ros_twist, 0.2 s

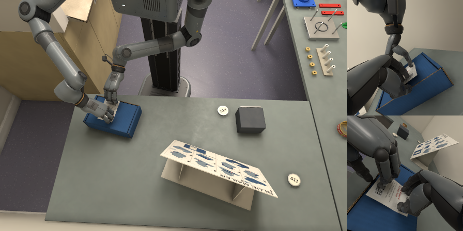R 498 -109 91, -3 -2 -100, 12 99 -2, 29, tips 17 24 123, 26 70 125, 6 69 124, -15 71 121. L 409 -108 98, 38 0 -92, -92 0 -38, 17, tips 16 -30 123, 25 -63 124, 6 -64 125, -14 -64 121. Base. Camera 826 331 1020, -40 -12 -91, -26 97 -1

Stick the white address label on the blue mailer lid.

right_twist: {linear: {x: 0.000, y: 0.000, z: 0.000}, angular: {x: 0.00, y: 0.00, z: 0.00}}
right_gripper: {position: 0.039}
right_thumb: {thumb_x: 0.000, thumb_y: 0.000, thumb_z: 0.000}
right_index: {index_x: 0.000, index_y: 0.000, index_z: 0.000}
right_middle: {middle_x: 0.000, middle_y: 0.011, middle_z: 0.004}
right_ring: {ring_x: 0.000, ring_y: 0.000, ring_z: 0.000}
left_twist: {linear: {x: -0.006, y: -0.008, z: -0.037}, angular: {x: 0.00, y: 0.00, z: 0.00}}
left_gripper: {position: 0.037}
left_thumb: {thumb_x: -0.004, thumb_y: 0.039, thumb_z: 0.000}
left_index: {index_x: 0.005, index_y: -0.043, index_z: 0.000}
left_middle: {middle_x: 0.000, middle_y: -0.038, middle_z: 0.004}
left_ring: {ring_x: -0.005, ring_y: -0.030, ring_z: 0.000}
cmd_vel: {linear: {x: 0.000, y: 0.000}, angular: {z: 0.00}}
